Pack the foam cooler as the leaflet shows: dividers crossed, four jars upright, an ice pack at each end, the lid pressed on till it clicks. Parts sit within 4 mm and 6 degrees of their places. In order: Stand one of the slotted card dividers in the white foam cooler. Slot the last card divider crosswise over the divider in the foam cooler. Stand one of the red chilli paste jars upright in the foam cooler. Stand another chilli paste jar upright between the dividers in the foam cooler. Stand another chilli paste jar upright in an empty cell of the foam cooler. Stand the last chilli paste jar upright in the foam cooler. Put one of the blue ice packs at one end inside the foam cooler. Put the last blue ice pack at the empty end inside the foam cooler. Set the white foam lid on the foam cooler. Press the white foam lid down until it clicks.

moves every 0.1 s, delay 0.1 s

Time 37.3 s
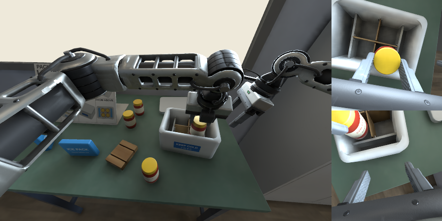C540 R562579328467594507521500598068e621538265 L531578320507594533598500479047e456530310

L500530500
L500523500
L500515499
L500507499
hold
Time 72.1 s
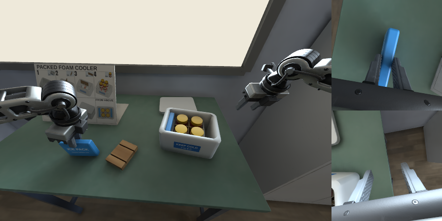C540 R586580344500593536600500500054e623534263 L417595311468595500502500600022e378537266

L517469502500511500500
L529466504500515500500e509487519
L536469505500518500500e516482526
L540474505500518500500e519484529
L543478505500518500500e523482530
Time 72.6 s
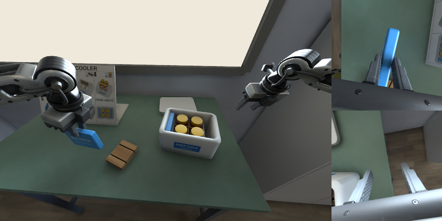C540 R586580344500593536600500500054e623534263 L428579313469595508524500597022e382531273

L544480506500518500500e526475528
L545481506500518500500e528471525
L546482506500517500500e530475524
L546485506500517499500e533482523
L547486506500518499500e534487522
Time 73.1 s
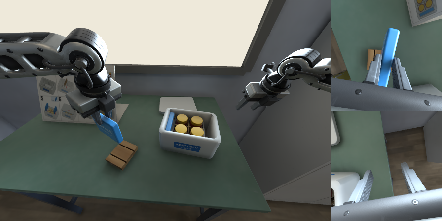C540 R586579344500593536600500500054e623534263 L453568316473595517556500583022e397518289

L547487505500518500500e535488520
L547489505501518500500e537489518
L548490506501518500500e537491516
L548491506500518499500e538494514
L548493505500518499500e537495511
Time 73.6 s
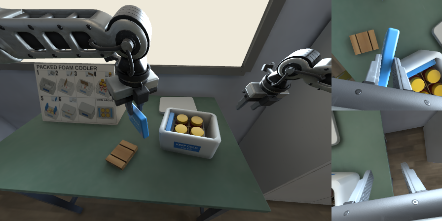C540 R586579344500593536600500500054e623534263 L479562319481595526581500559022e418512300

L548494505500518500500
L549494505501518500500
L549496505501517499500
L549497505500517499500
L549498505500518500500
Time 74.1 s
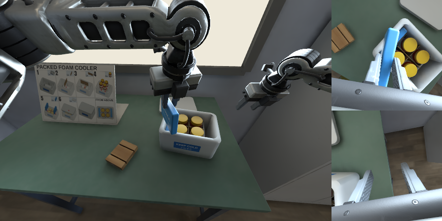C540 R586579344500593536600500500054e623534263 L506558322491595530596500528022e439510305

L549500505500518500500
L549502505500518499500
L547504505501518499500
L544506504501517500500
L535507503501513500500
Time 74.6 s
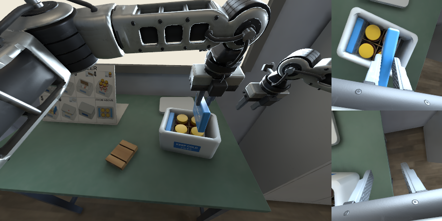C540 R586579344500593536600500500054e623534263 L534559325502595531600500494022e461512305

L524507503500509499500
L511505502500505499500
hold
hold
hold
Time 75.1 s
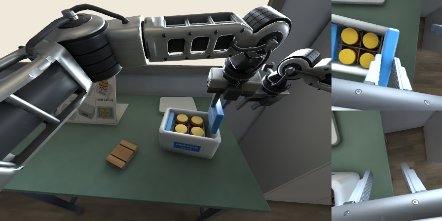C540 R586579344500593536600500500054e623534263 L545562326507595531598500478022e469515303

L500506500
L500514500
L500523500
L500529500
L500533500
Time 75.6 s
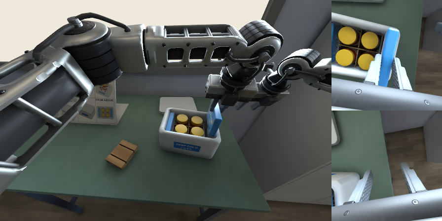C540 R586579344500593536600500500054e623534263 L545568326507595531598500479022e469518304

L500532500
L500525500
L499517499
L500508499
hold
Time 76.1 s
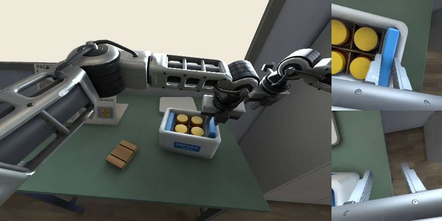C540 R586579344500593536600500500054e623534263 L545584326507595531598500479022e469526306

L500499500
hold
R500500500500500500460 L500500500499500500513
R500500500500500500460
R500500500500500500460
R500500500500500500485
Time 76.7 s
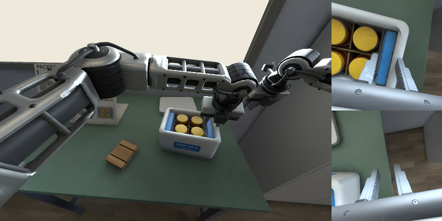C540 R586579344500593536600500500015e623534263 L545584326507595530598499479035e469526306

hold
hold
R499499501 L499498501
R493495509501499501500 L495490505501499500500
R486492520502499502500 L490483511502499499500
R479498531503499502500 L480484523502498498500
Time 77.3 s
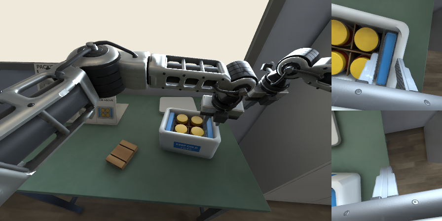C540 R585579346499593536600501500000e622534264 L544582327507595531598500479035e468525306

R473506538504499502500 L472490533502498498500
R471511541504499502500 L468496537503498498500
R471513541504498503500 L467500537504498498500
R472516540505498503500 L468503538503498498500
R473519540505499503500 L468506538503497498500
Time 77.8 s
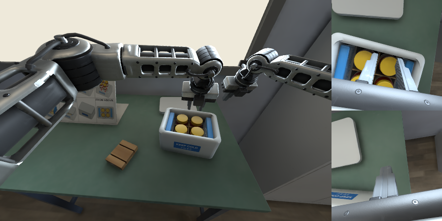C540 R571582366494591542600505503000e610536280 L530578344509593536598497482035e454524309

R473520540505499503500 L468507537503497498500
R474522538505498502500 L468508537503498498500
R476527535505498502500 L468510537504498498500
R479530531504499502500 L468512536504497498500
R486527520503499502500 L469515535503497498500
